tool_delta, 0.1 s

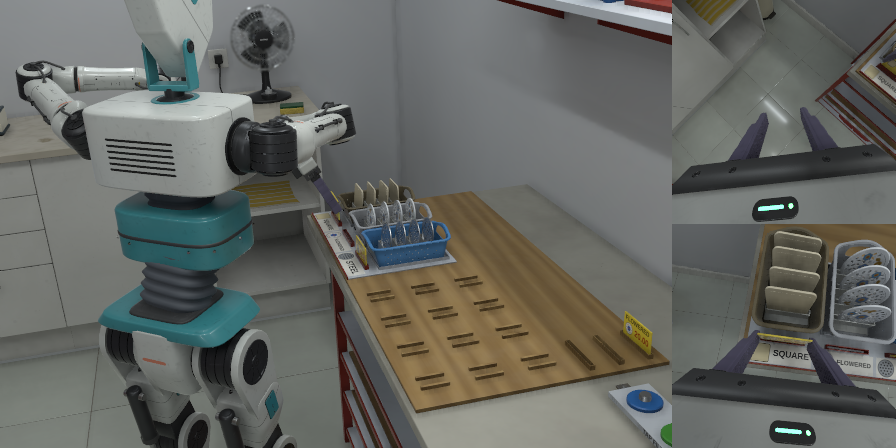R -61 776 2050, 46 88 10, 22 0 -98, 89. L -439 625 2113, 19 91 38, 90 0 -44, 60. Base. Camera 1665, -3 38 92, 100 7 0

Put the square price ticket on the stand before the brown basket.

R499500503500500500487 B500500500
